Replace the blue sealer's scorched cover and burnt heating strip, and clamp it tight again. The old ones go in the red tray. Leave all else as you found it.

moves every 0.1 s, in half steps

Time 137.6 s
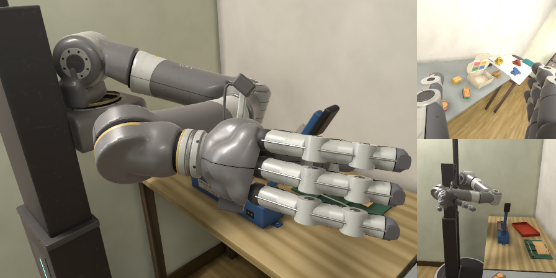C522 R537548335597510478482469407153t500408676i530590678m500590678r470590678e516554437

hold
Re504490502
Re508470497
Re509468498
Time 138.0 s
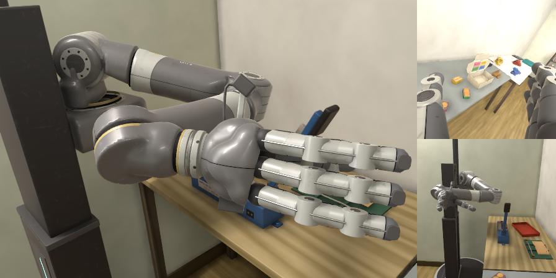C522 R537548334597510478482469407153t500408676i530590678m500590678r470590678e517551437

hold
hold
hold
B498500500
B489500500
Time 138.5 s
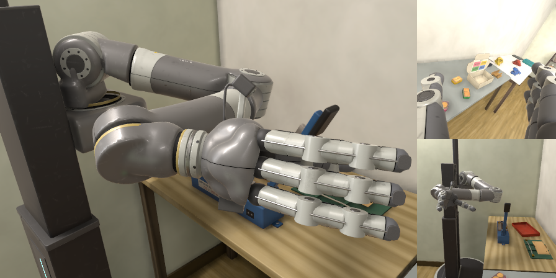C522 R537548334597510478482469407153t500408676i530590678m500590678r470590678e517549436

B475500500
B461500500
B451500500
B445500500
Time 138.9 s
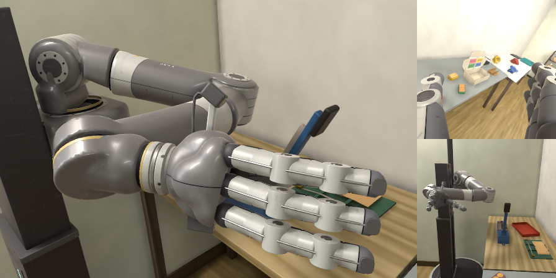C522 R528548326597511477482469407153t500408676i530590678m500590678r470590678e506549426

B445500500
B450500500
B459500500
B473500500
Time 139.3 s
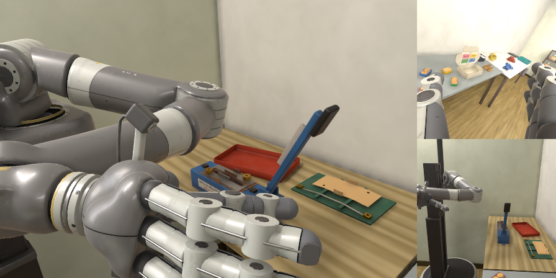C522 R510548308597510478482469407153t500408676i530590678m500590678r470590678e490549410

B488500500
hold
hold
hold
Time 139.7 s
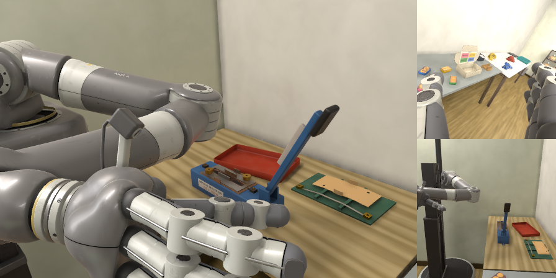C522 R508548306597510478482469407153t500408676i530590678m500590678r470590678e488549408

hold
hold
hold
Ri500502499r500502499
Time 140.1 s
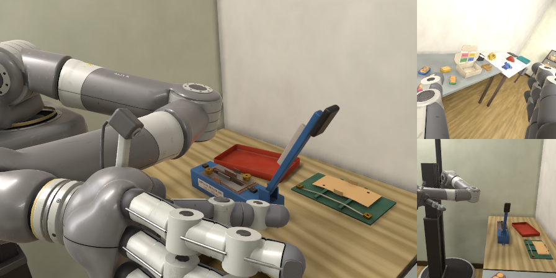C522 R508548306597510478482469407153t500408676i530590678m500590678r470590678e488549408

Ri500510495r500510495
Ri500520490r500520490
Ri500523487r500523487
Ri500525484r500525484
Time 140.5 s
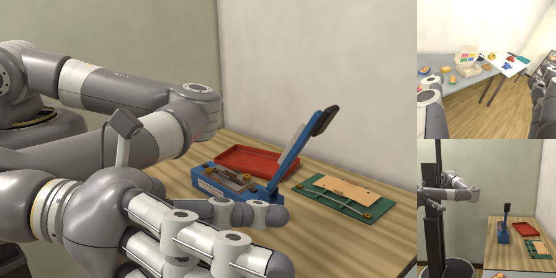C522 R508548306597510478482469407153t500408676i530603672m500590678r470603672e488549408

Ri500516489r500516489
Ri500511491r500511491
Ri500504496r500504496
hold
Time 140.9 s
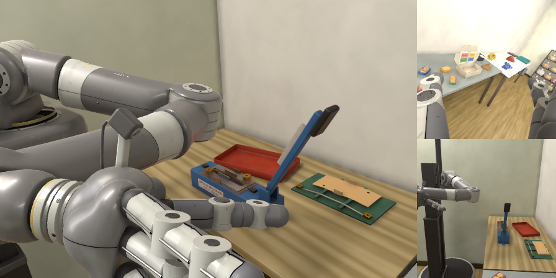C522 R508548306597510478482469407153t500407676i530624658m500590678r470624658e488549408

R501500502503502500500t500508500m500493500
R506500505513506500500t500512500m500488500
R514498509520510500500t500511500m500489500
R520498513528512501500t500509499m500490499
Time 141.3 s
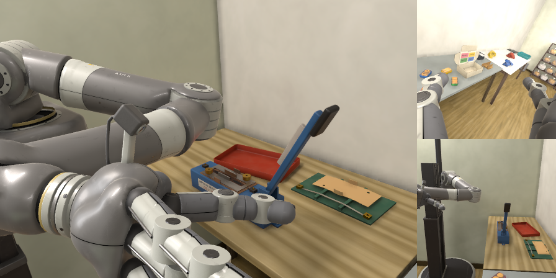C522 R510548307596513475478477405139t500418677i530624657m500579679r470624657e488550412

R522500516533514500500t500508499m500489499
R522500516534516499500t500507500m500489500
R521500517533518500500t500507500m500488500
R519500518532520499500t500507500m500487500
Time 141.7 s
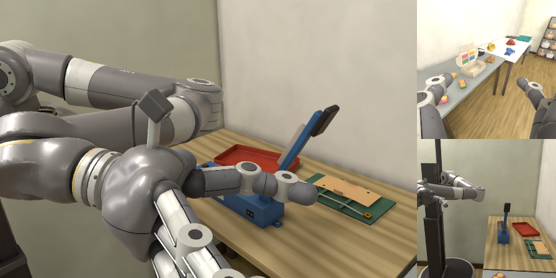C522 R514548310593520468467502406118t500426676i530625657m500567678r470625657e489549422

R516502518532520496500t500507500m500488500
R515504519532520496500t500508499m500488500
R513504520531520494500t500508499m500488500
R511506522530522493500t500509500m500488500
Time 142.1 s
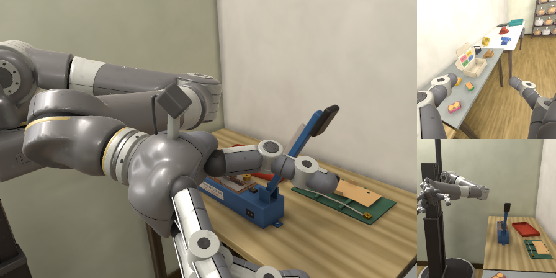C522 R517549314588526461455523414098t500433676i530625657m500554678r470625657e488548434

R510508523530522493500t500509500m500488500
R508508524530522493500t500510500m500488500
R508508524528524491500t500510500m500488500
R507508525527524489500t500510500m500488500
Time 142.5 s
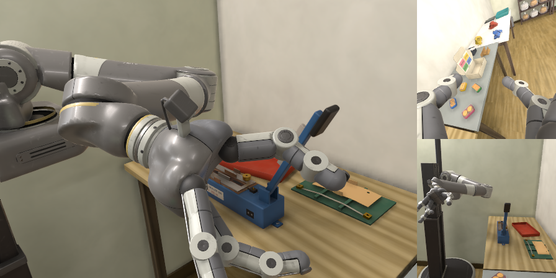C522 R519551319582531452443547433071t500444676i530625657m500538678r470625657e486547447

R504510525527524489500t500511500m500495500
R502510526527524489500t500512500m500495500
R501510527526524488500t500512500m500497500
R499512528526524488500t500512500
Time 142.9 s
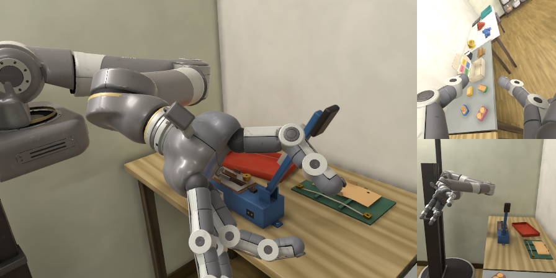C522 R520553325575534444438564455052t500456676i530625657m500531678r470625657e483543460

R499514531526526488500t500512500
R497514530526526488500t500506499i500498502m500490498r500498502
R496514531523526487500t500502500i500501500m500499500r500501500
R494514532523526487500t500504499i500500501m500495499r500500501
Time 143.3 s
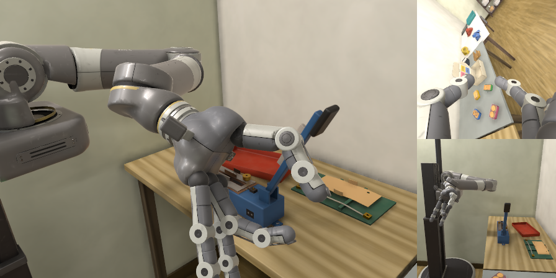C522 R519556331568539437439577482036t500466676i530624657m500525677r470624657e477537473

R494516535525526486500t500503500m500504501r500500499
R492516536525526486500
R491516537522526486500i500501499m500504501r500501499
R489518538522526486500
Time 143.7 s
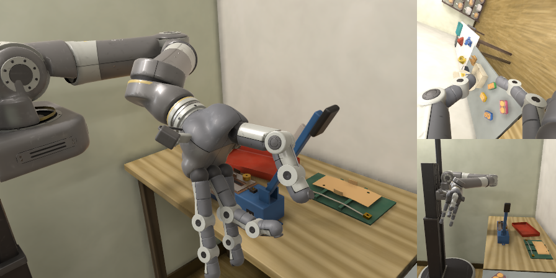C522 R517560339560544433447584508037t500468676i530624658m500528678r470624657e470528484

R487518540523528487500
R489518541523528487500
R487518542523528487500
R485518544523528487500
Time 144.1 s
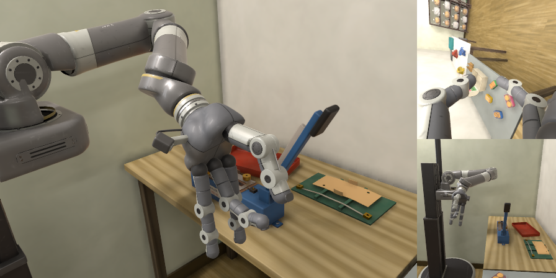C522 R514564348550550429460586533038t500468676i530625657m500529678r470625657e461512493

R485520546523528487500
R485520546523528487500
R485520549523528487500
R483522551524528489500
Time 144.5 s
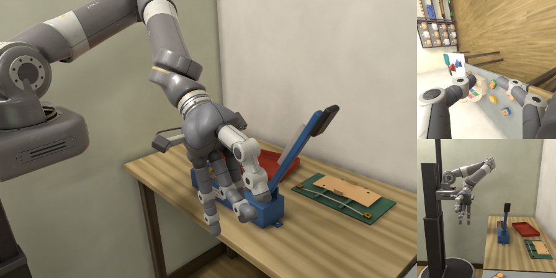C522 R510569359541558429478581554038t500468676i530625657m500529678r470625657e452490493

R482522552523526490500e461378455
R483518551521524491500e462384443
R483518551521524491500e466386425
R483520553524526492500e468390411
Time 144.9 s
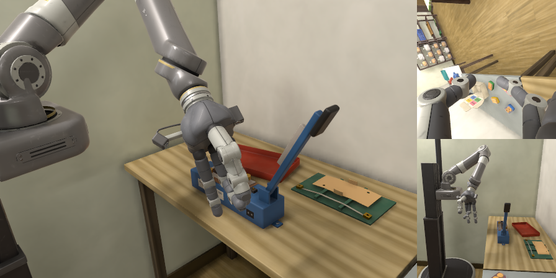C522 R506573369533565432494574568038t500468676i530625657m500529678r470625657e443466482

R480522560524528492500e468402409
R478522567525528493500e470420415
R477520573525528493500e473438425
R478522577527528492500e477452437
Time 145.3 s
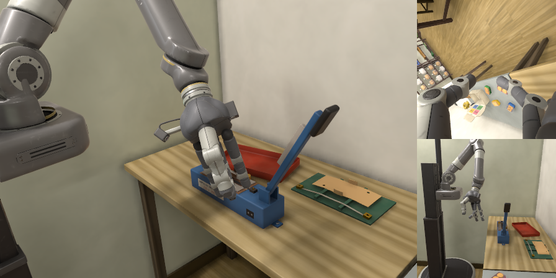C522 R501578385524576440516558580038t500468676i530625657m500529678r470625657e436449466

R479524579527528492500
R477522583528528494500
R478522587529526495500
R479520591529526495500
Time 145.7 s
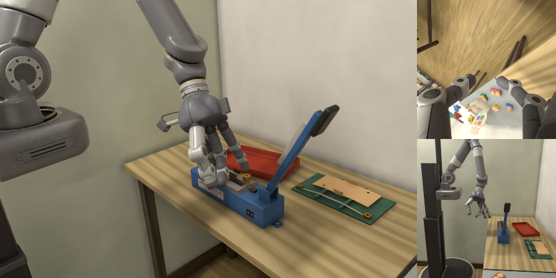C522 R496583404517586452536540584038t500468676i530625657m500529678r470625657e432442457

R481520595529526495500
R485520599529526495500
R485518602529524495500
R487516605529524495500
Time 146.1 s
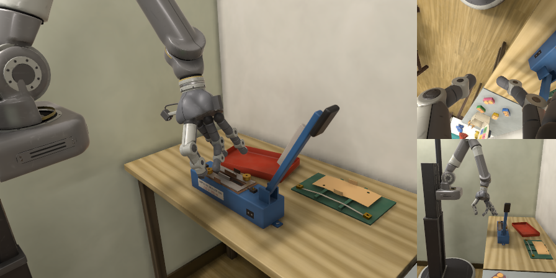C522 R492587426513594468554521582038t500468676i530625657m500529678r470625657e429439453

R491514607531524494500
R495512606531522494500
R497508605528522494500
R498506607528522494500
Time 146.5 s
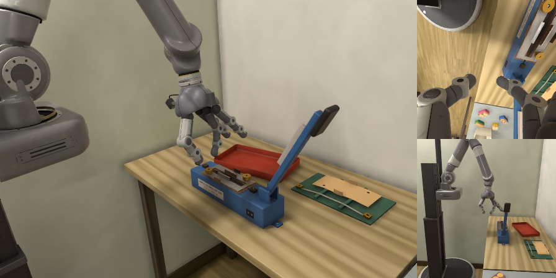C522 R490589450513598485568502573038t500468676i530625657m500529678r470625657e428438452

R502506609528520494500
R505502606527520492500
R508500607527522492500
R510500606526522491500
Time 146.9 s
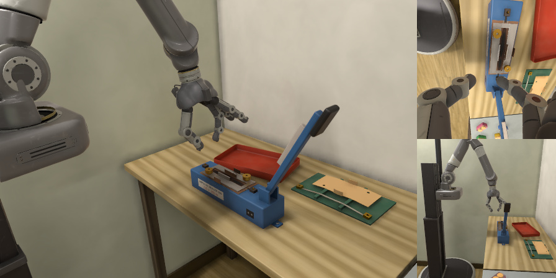C522 R491589472517599500577487562038t500468676i530625657m500529678r470625657e427439454

R510500596523520490500
R508500560515512494500
R505500519
hold
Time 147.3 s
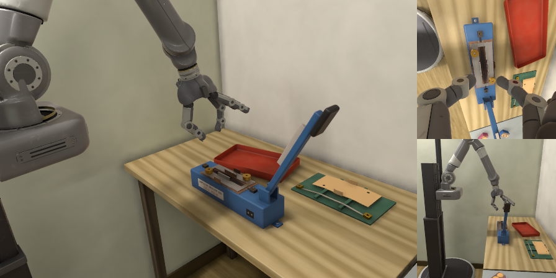C522 R493589489523597510583475550038t500468676i530625657m500529678r470625657e427440457

hold
hold
hold
R501500514504502499500
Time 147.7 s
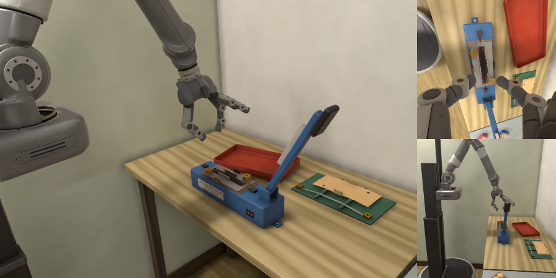C522 R493589488523597511583475550038t500468676i530625657m500529678r470625657e428440456

R503500528506506498500
R504500522
hold
R500498500502500499500
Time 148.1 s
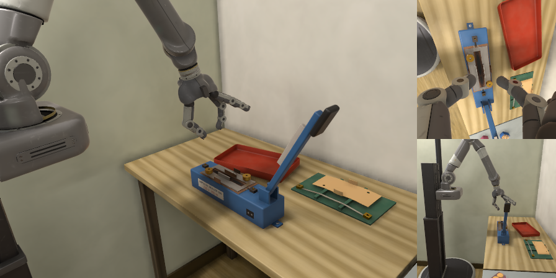C522 R493589493524596513584473547038t500468676i530625657m500529678r470625657e428440458

hold
hold
R498512501498500504500
R497528500496502508500
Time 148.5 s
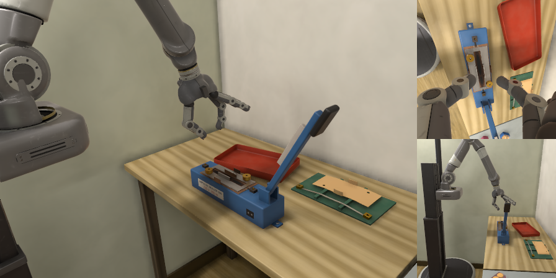C522 R493590493523596513584473547038t500468676i530625657m500529678r470625657e428441458

R499554498492504516500
R497574500489504521500
R497582500488504524500
R494578499490504523500
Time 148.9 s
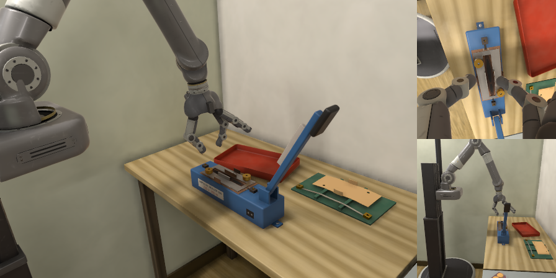C522 R492602492512599506588487546038t500468676i530625657m500529678r470625657e440451467

R497558500492504516500
R499534498496504511500
R497514500
R499504498
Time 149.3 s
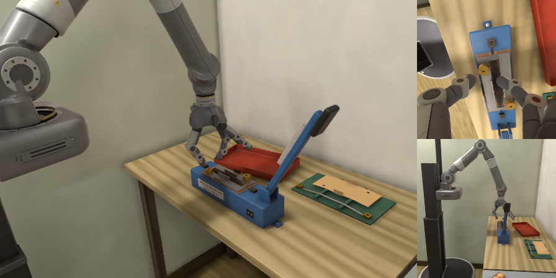C522 R491613492500600500590500544038t500468676i530625657m500529678r470625657e446459471

hold
hold
R498504501500504500500t500502500m500498500
R497508502500512500500t500503499i500499501m500493498r500498501
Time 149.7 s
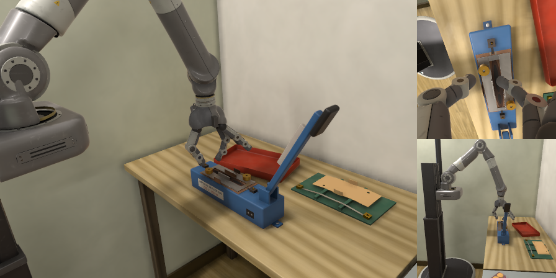C522 R491614492500600500590500543037t500469676i530625657m500529678r470625657e446459471

R495514504500520500500t500502500i500500499m500498500r500500501
R494520502500524500500t500504499i500498502m500493498r500499501
R494526502500522500500t500501501i500501499m500502501r500501499
R496528501500516500500
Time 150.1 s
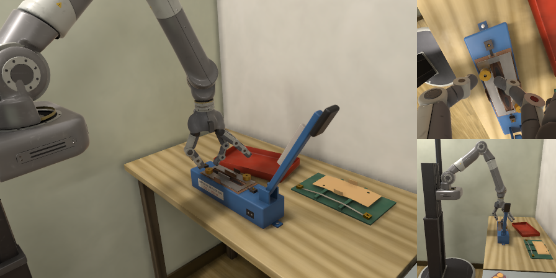C522 R490618493500600500596500527029t500472675i530624657m500523677r470624657e447462475

R498526501500508500500t500499501
R500522500
R500512500r500501500
hold
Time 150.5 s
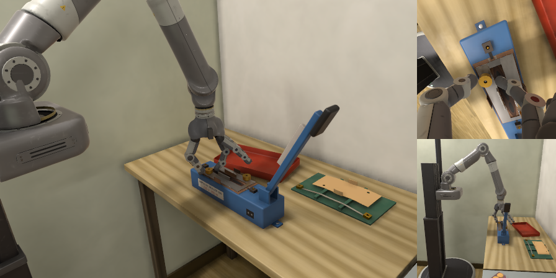C522 R490623493500600500597500524032t500471676i530625656m500526678r470625656e449465476

hold
R499502498500502500500t500501500m500499500
R502506499t500505500m500495500
R502504499
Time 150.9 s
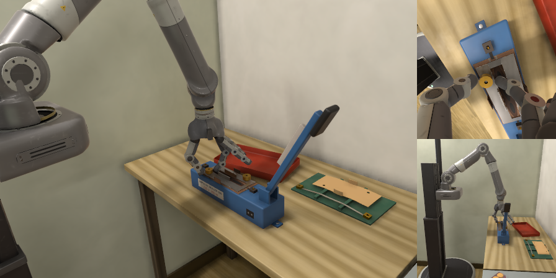C522 R490623493500600500597500523031t500472676i530625656m500525678r470625657e449465476

R500500500t500505500m500495500
Rt500500499m500495500
Rt500499500m500495500
Rt500506498i500499501m500492497r500499500
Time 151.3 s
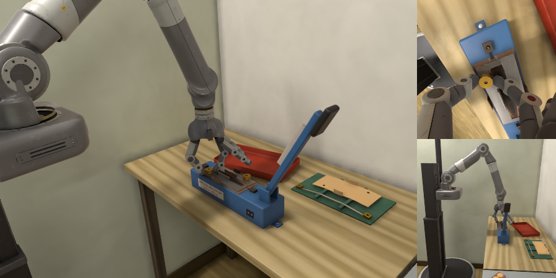C522 R490623493500600500597500523024t500474676i530625656m500521679r470625657e450465476

R500500500t500519493i500494505m500476489r500496503
Rt500529488i500493506m500462479r500493506
R500500500500496500500t500530486i500493506m500458475r500493506
R500498500500470500500i500492506m500458476r500494505
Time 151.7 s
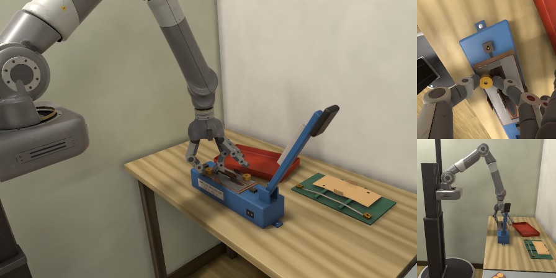C522 R490624493500600500597500524019t500477675i530619662m500519678r470615665e450465476

R500498500500444500500t500529487i500492506r500495504
R500498500500434500500i500492506r500495503
R500498500500432500500i500492505r500496503
R501498502500432500500i500492505
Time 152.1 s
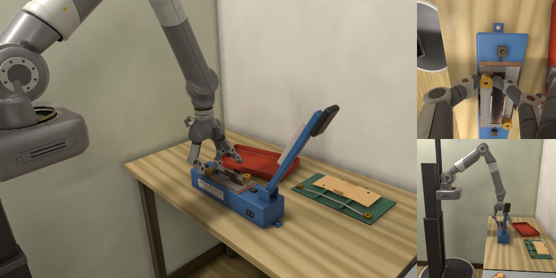C522 R489624493500600500580500561018t500477675i530611668m500519677r470608670e453465472

R501498502500438500500i500492505
R503498500500462500500i500492505
Ri500492504
Ri500495502
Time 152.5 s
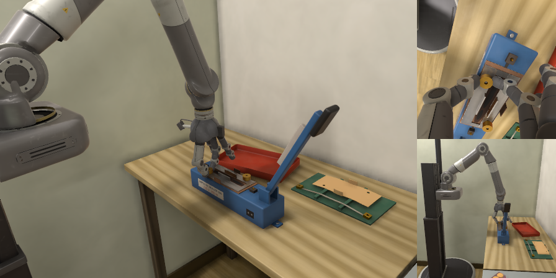C522 R489624493500600500552500585018t500477675i530602673m500519677r470607671e455465469

hold
Rt500522491i500499501m500467484
Rt500508498i500501500m500488496
Rt500499500m500501500r500501500
Rt500498500m500502500
Rt500497500m500503500
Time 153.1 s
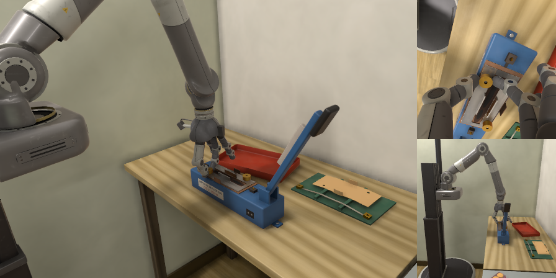C522 R489623493500600500552500585023t500475676i530598675m500521678r470607671e455465469

R500500500t500498499r500501500
hold
hold
R503500498500502500500
R521500481500512500500
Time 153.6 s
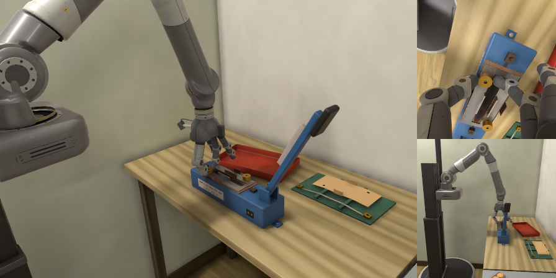C522 R490623493500600500553500585027t500473675i530598675m500523678r470608670e455465469

R533498467500522500500
R500498470500518500500t500501501i500509495m500502500r500505497
R456500485t500500501i500516491r500511492
R442500519i500520487m500502500r500512490
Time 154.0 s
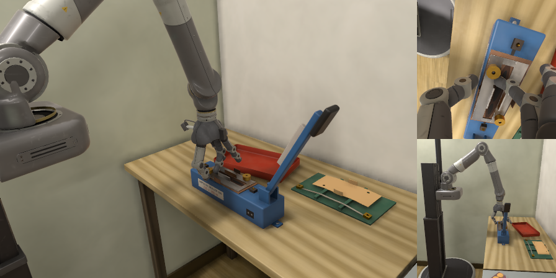C522 R490623487501600500562499578032t500473676i530606671m500528679r470612667e455463467

R451500548i500513491r500510492
R480502556i500508493m500489497r500505496
R513502553i500504496m500491498r500505496e493518530
R534500535m500496499
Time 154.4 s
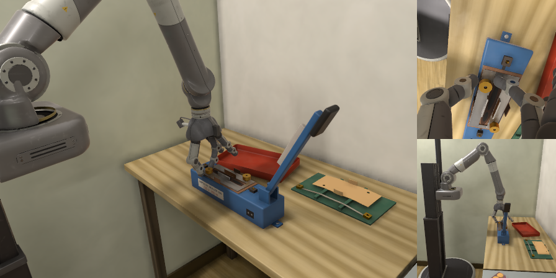C522 R487623497501600500563500578028t500473676i530619662m500523677r470620661e451465474

R554500492i500502498m500500501r500502498
R552498453m500502501
R536500438t500510498m500503501
R483500455t500511497
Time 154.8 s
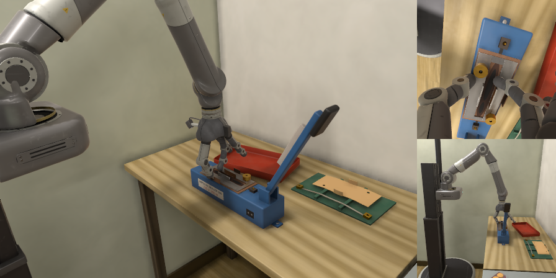C522 R495623490500600500562500578030t500470677i530621660m500523678r470620662e456465469

R444498480t500504499i500502499m500502500r500505496
R439498516t500501500i500503498
R452502546t500499500
R482504556m500488498
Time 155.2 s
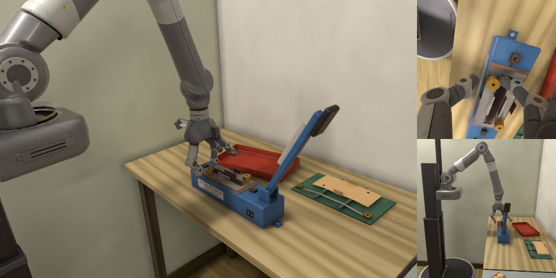C522 R486623492501600500563499578035t500474676i530623658m500531679r470623658e451463471

R517502552t500499500m500491498
R552500518
R561500484i500501499m500500501
R552498453m500502501
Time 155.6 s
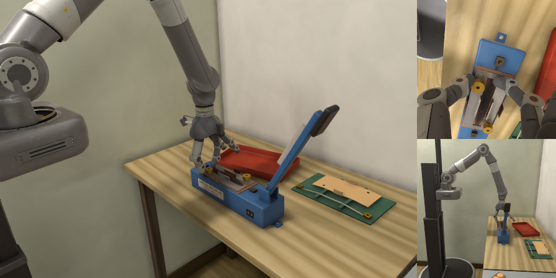C522 R491623496499600499562501578037t500463677i530624658m500523677r470624657e453466473

R531500441t500511498
R479500456t500510498m500501500
R443498481t500503499m500501500
R441498518
